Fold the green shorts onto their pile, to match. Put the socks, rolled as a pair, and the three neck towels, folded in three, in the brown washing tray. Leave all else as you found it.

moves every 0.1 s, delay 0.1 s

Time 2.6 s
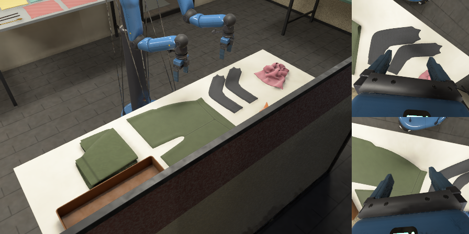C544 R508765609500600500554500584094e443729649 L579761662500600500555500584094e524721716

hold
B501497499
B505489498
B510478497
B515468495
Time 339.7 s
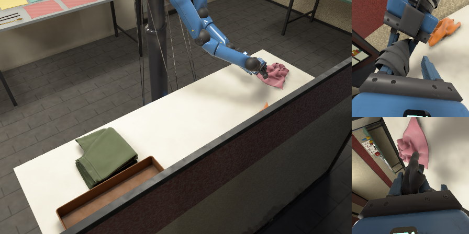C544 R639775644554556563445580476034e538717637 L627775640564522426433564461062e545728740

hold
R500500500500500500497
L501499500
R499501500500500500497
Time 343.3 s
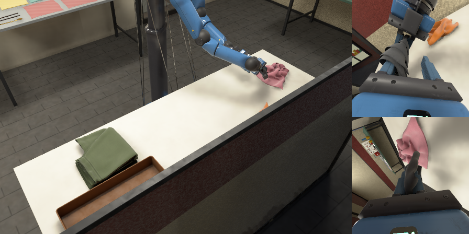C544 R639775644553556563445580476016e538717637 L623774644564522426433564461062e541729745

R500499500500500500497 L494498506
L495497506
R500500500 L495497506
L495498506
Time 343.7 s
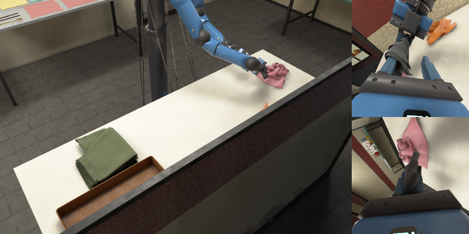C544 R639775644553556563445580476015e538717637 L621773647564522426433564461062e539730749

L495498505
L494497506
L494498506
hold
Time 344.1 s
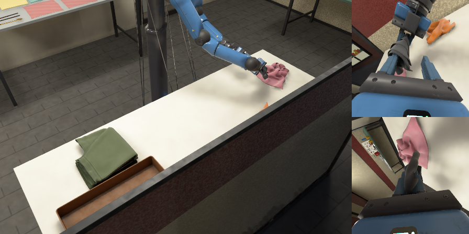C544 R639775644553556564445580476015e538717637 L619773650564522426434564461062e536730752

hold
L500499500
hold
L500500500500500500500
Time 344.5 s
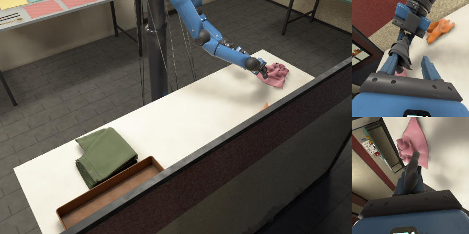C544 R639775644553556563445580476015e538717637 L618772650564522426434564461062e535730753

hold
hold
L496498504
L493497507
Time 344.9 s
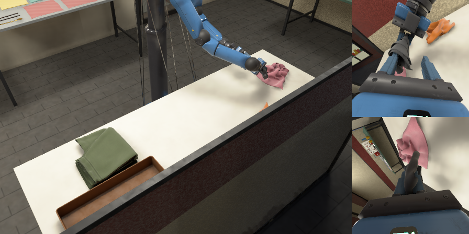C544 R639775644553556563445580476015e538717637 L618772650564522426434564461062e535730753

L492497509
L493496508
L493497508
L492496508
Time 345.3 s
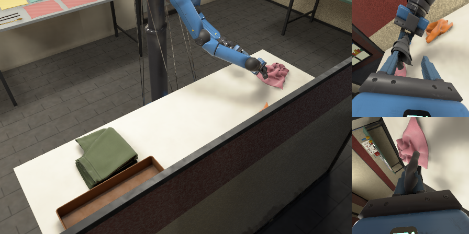C544 R639775644553556563445580476015e538717637 L615771654564521426434564461062e532730757

L492497508
L493497507
L496497505
hold
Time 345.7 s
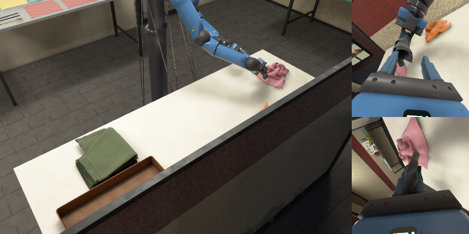C544 R639775644553556563445580476015e538717637 L612770658564521426434564461062e529730760

L500499500
hold
hold
hold
hold
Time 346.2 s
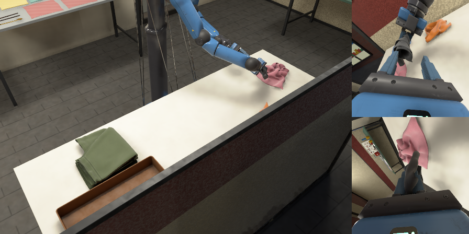C544 R639775644553556563445580476015e538717637 L612770658564521426434564461062e529730761

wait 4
L501499501499499501500
L505497503496497504500
L509494505492494507500
L513491508489491510500
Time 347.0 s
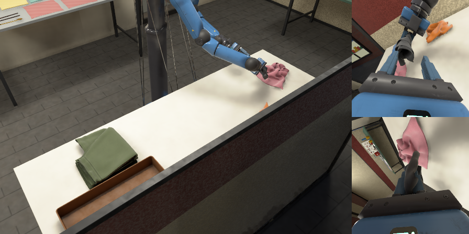C544 R639775644553556563445580476015e538717637 L613769659566521427432559456062e529730761

L517490512485489512500
L519489515482487515500
L522488518478484518500
L524488521475482520500
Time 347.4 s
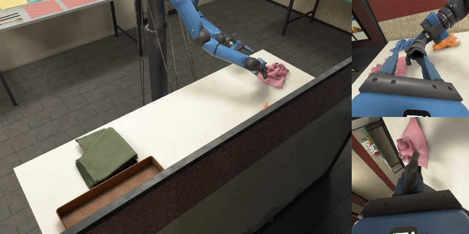C544 R639775644553556563445580476015e538717637 L621765664574519435433531433062e529730761

L525489524471481522500
L526490527468479523500
L525493530465478524500
L523495531463477525500
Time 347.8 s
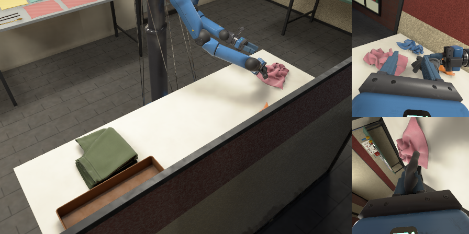C544 R639775644553556563445580476015e538717637 L633760675585520451456474414062e529730760

L520498532461476527500
L518499531458475527500
L515502530457474527500
L511505528456473528500
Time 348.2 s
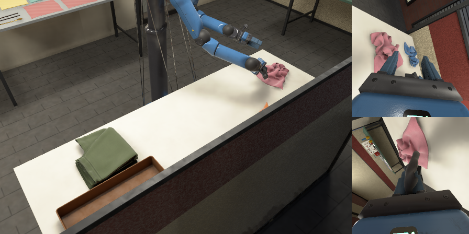C544 R639775644553556563445580476015e538717637 L641760689589531468507419442062e529730760

L508506526455471529500
L505507523456469530500
L501507519459469531500
L497506515466470530500
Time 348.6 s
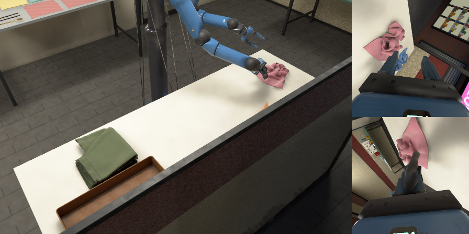C544 R639775644553556563445580476015e538717637 L644763700582553479556419517062e530730758

L495504511475474527500
L492502509482478524500
L490499507487481522500
L489498506491483521500
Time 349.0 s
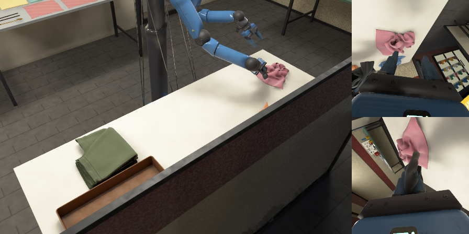C544 R639775644553556563445580476015e538717637 L641764705563575483565460564062e535730755

L488496506493485519500
L487494506495487517500
L487493505496489516500
L488492504497490514500
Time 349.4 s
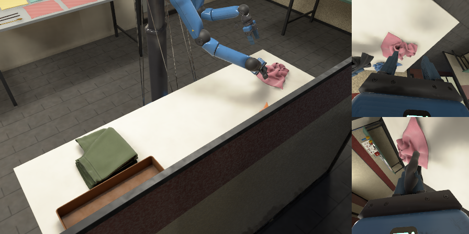C544 R639775644553556563445580476015e538717637 L636762707544589487557484581062e541730751

L488493504498492512500
L489493503499493510500
L491494503499494509500
L493494502499496507500
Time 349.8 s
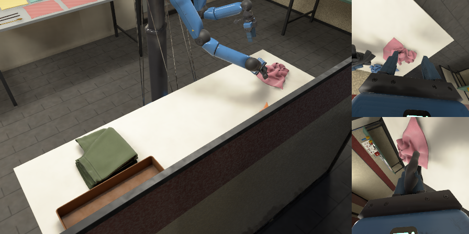C544 R639775644553556563445580476015e538717637 L631759708529595488548496588062e546729749

L494496502500497505500
L496497501500498503500
hold
hold
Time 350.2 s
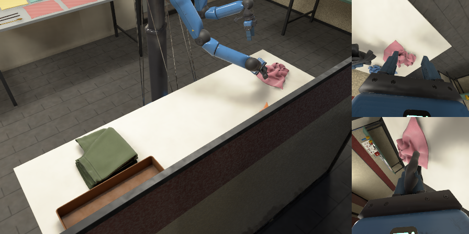C544 R639775644553556563445580476015e538717637 L629758709523597489544500590062e548729749

R507493488499506496500
R515487476498512492500
R516484472498514490500
R514483471498514490500
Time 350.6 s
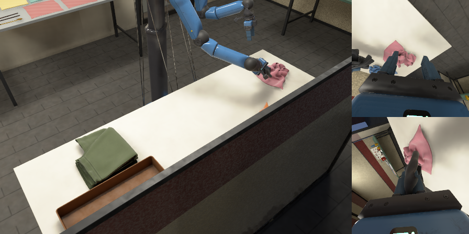C544 R643772638564553556449584480015e536718636 L629758709523597489544500590062e548729749

R512480470498515490500
R511479470498515490500
R509479470498514490500
R507478469499514491500
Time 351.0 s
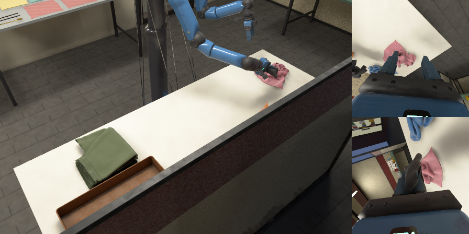C544 R649763624582543538458590488015e531720637 L629758709523597489544500590062e548729748

R504476468499514491500
R502475468499514490500
R499474468499514490500
R498473468499514490500
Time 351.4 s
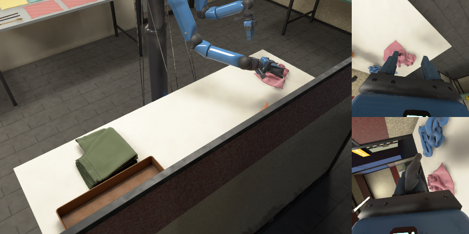C544 R650753610593531519469595494015e527722637 L629758709523597489544500590062e548729748

R495473468499514490500
R493472468499514490500
R490472468500514490500
R488472469500514490500
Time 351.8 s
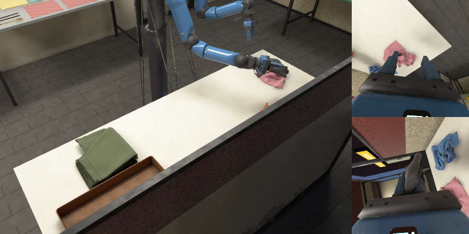C544 R648741596598517498482598498015e522724638 L629758709523597489544500590062e548729749

R486471469500514490500
R485473472500513490500
R490482483500508493500
R496494495500503498497
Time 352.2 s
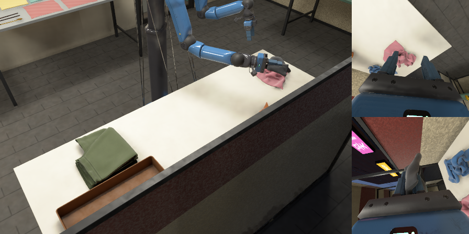C544 R642729583598504479496600500015e518726640 L629758709523597489544500590062e548729749

hold
hold
hold
hold
hold
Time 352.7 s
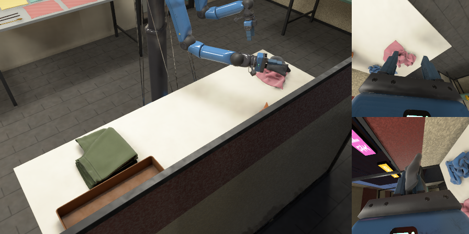C544 R641729583598503478497600500015e517726640 L629758709523597489544500590062e548729749

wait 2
R496494486499507497500
R492488472498515494500
R488487468498517493500
R486487470499516494500
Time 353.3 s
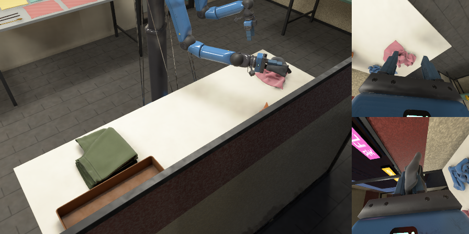C544 R640726577595499468501600499015e517726640 L629758709523597489544500590062e548729749

R486488474499515495500
R488489479499513495500
R488491481499512496500
R484490479498513495500
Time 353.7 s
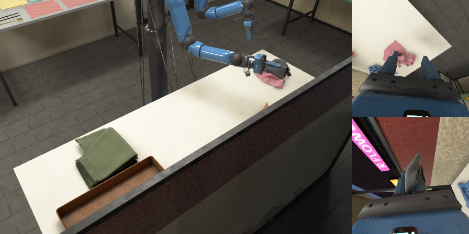C544 R634721565585491448508600496015e517726640 L629758709523597489544500590062e548729749

R479489477498515494500
R475488476498516493500
R474488477499517493500
R472488479499517493500
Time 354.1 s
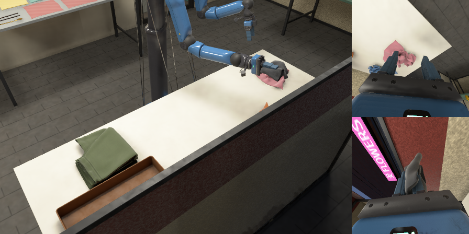C544 R625717555571483431515598490015e517726640 L629758709523597489544500590062e548729749

R472489481499517493500
R476493483503513491500
R481497484507508488500
R482499485510507486500
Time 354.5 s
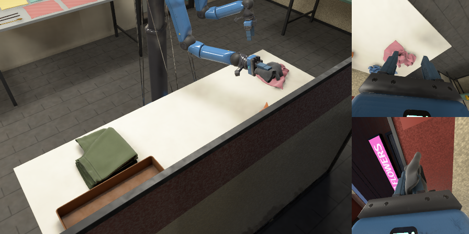C544 R614713547551477417524596487015e517726640 L629758709523597489544500590062e548729749

R483501486511506486500
R484502487510506486500
R483503487510506486500
R483504487510506486500
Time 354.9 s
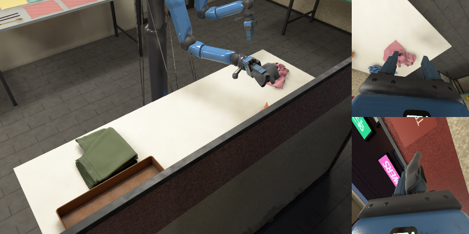C544 R606713540538480409543590498015e518726639 L629758709523597489544500590062e548729749

R483505488510506486500
R484507489510506486500
R484508490510507486497
R484508490510507487500
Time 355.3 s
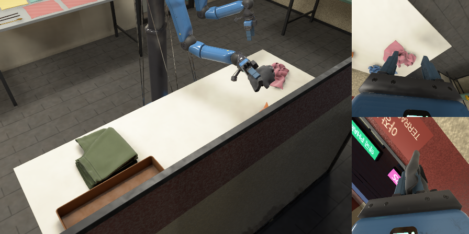C544 R599716535526488404561579507015e518725638 L629758709523597489544500590062e548729749

R485509491511506487500
R485511493511506487500
R486511494510507487500
R486512494510507487500
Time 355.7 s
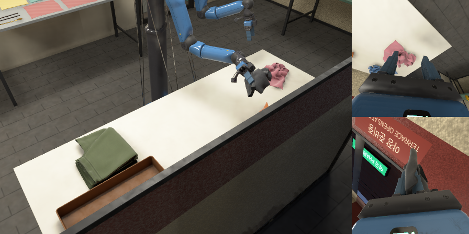C544 R592720531515500401576563511015e519725637 L629758709523597489544500590062e548729749

R487513495510507487500
R487514496510507488500
R488514497510507488500
R489514498510507488500
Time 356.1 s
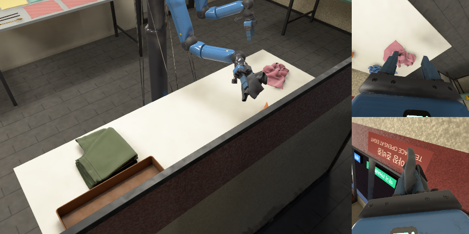C544 R586726529506513401588546511014e520724635 L629758709523597489544500590062e548729749

R490514500511507488500
R491515501511507488500
R491515501510507489500
R492516502510507489500
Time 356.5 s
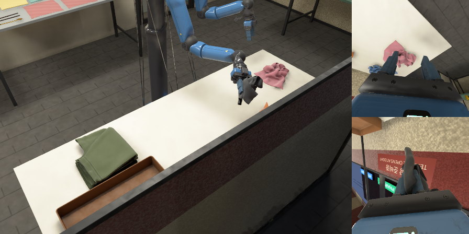C544 R582733528499528404596527507014e520724634 L629758709523597489544500590062e548729749

R493516503511507489500
R493515505511507489500
R494515506511507490500
R495515507511507490500
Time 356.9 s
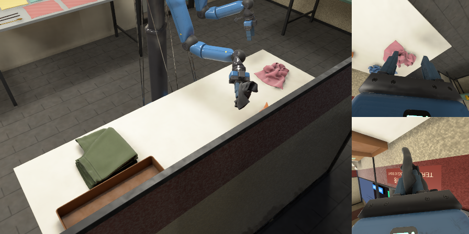C544 R578740530495543410599510499014e520724633 L629758709523597489544500590062e548729749

R496515507511507490500
R497514508511507490497
R498514509511507491500
R498513510511507491500
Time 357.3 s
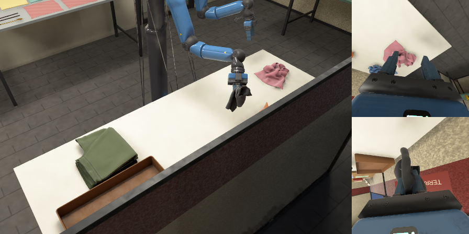C544 R577747533493558419599496489014e521723632 L629758709523597489544500590062e548729749

R499513511511507491500
R500513512511507492500
R500512513511507492500
R500511514511507492500
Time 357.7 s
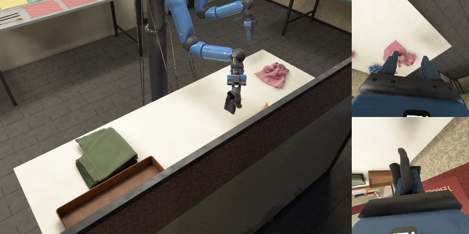C544 R576753538494572431596486477014e521723631 L629758709523597489544500590062e548729749

R501510514512507493500
R502509514512506493500
R502508515511506493500
R502507516511506494500
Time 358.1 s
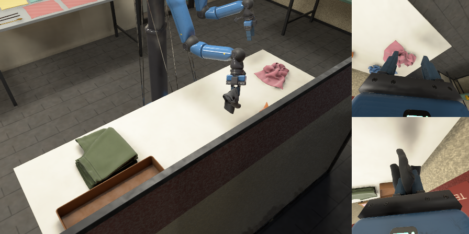C544 R577757544496583445591480464014e521722630 L629758709523597489544500590062e548729749

R503506517512506494500
R504505517512506494500
R504504517512506494500
R503503518512505495500
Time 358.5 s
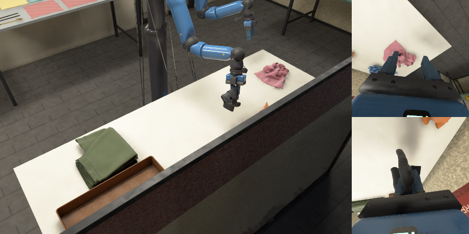C544 R578760551500592460586479453014e522722629 L629758709523597489544500590062e548729749

R503503518512505495500
R504502518512505495500
R504500518512505496500
R503499519512504497500
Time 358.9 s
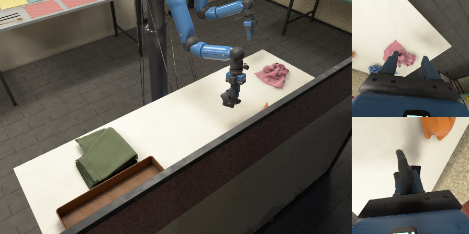C544 R580762559505597477580482443014e522721628 L629758709523597489544500590062e548729749

R503498519511503497500
R502498512507502498500
R501499504503501499500
hold
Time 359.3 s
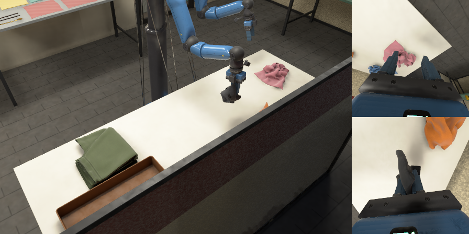C544 R581761566508599491576488437014e522721627 L629758709523597489544500590062e548729749

hold
hold
hold
hold
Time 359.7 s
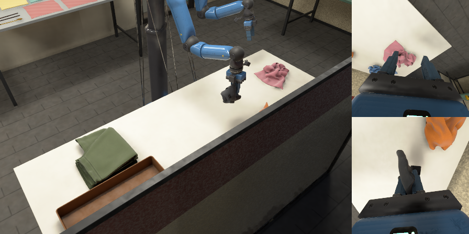C544 R582761566509599492576488436014e522721627 L629758709523597489544500590062e548729749

hold
B499497499
B498493499
B497489498
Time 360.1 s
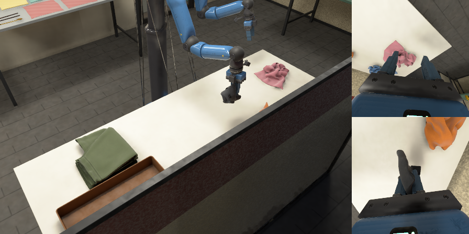C544 R581761566509599492576488436014e522721626 L629758709523597488544500590062e548729748

B496484497
B494480495
B493476495
B492473494
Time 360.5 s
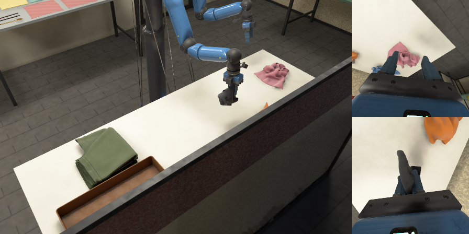C544 R576761560509599492576488436014e517721620 L625758702523597488545500589062e544729742

B491469494
R499500500 B490466493
B489462492
B488459491
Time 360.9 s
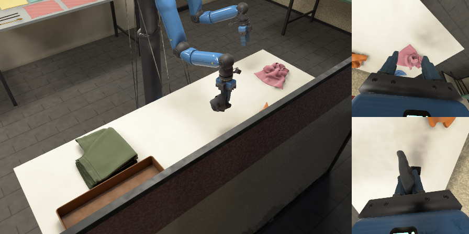C544 R564761547508599492574488434014e506721609 L616758689523597488547500588062e536729730

B488457491
B487455491
B486453490
L500500501 B485451490
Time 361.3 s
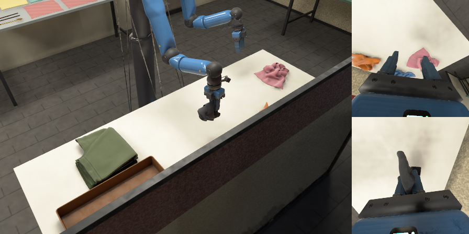C544 R547761530508599492572488432014e491721593 L603758669523597487549500587062e524729714

B485450489
B485448489
B485448489
B485448489
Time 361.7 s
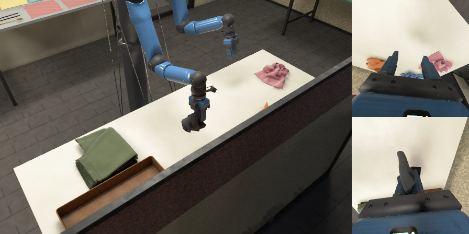C544 R527761510508599491570488430014e473721575 L587758648522597486552500585062e510729694

B485448489
B485449490
B485450490
B486451489
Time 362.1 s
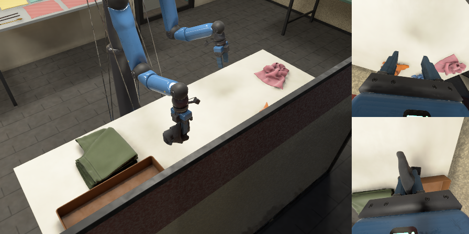C544 R506761490508599491568488427014e454721557 L570758626522597486555500584062e495729675

B486452490
B487454490
B487456491
B488459491
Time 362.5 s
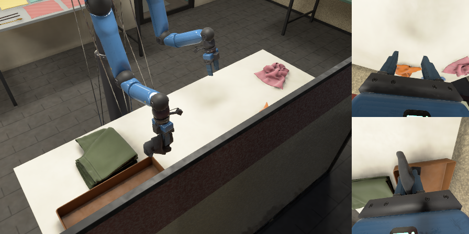C544 R485761472508599491566488425014e435721541 L554758606521597485558500582062e480729658

B489462492
B490465493
B491469494
B492472494
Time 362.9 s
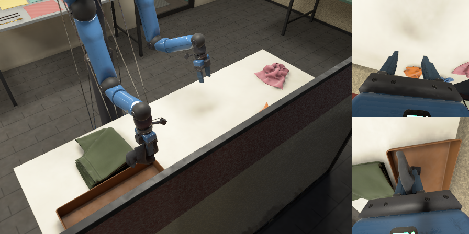C544 R468761459507599491564488424014e420721529 L540758591521597485560500580062e468729644

B493476494
B494479495
B495484497
B497488498
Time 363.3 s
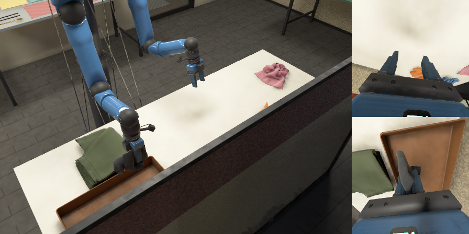C544 R457761450507599491562488423014e410721521 L531758581521597484561500579062e460729636

B498492498
hold
hold
hold
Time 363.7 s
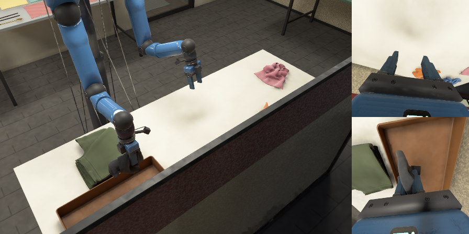C544 R453761447507599491562488422014e407721518 L528758577521597484561500579062e457729633

hold
hold
hold
R504503498499500499500
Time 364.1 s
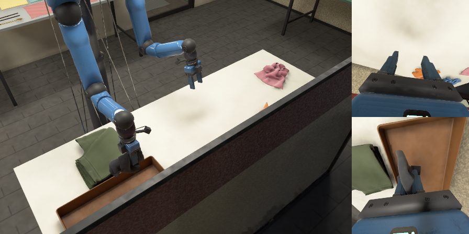C544 R453761448507599490562488422014e407721518 L529758578521597484561500579062e457729633

R510505496498500498500
R514507496497500498500
R516508495497500498500
R516510495497501497500
